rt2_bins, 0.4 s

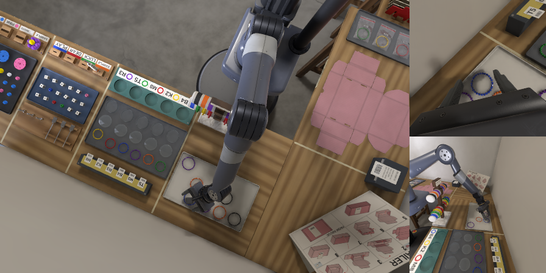R 731 9 52, 53 -35 -77, -54 -84 1, 72. Base. Camera 512 -11 1108, -6 -4 -100, -41 91 -1

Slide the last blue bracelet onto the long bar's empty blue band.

0 128 129 129 128 128 128 89 128 128 128
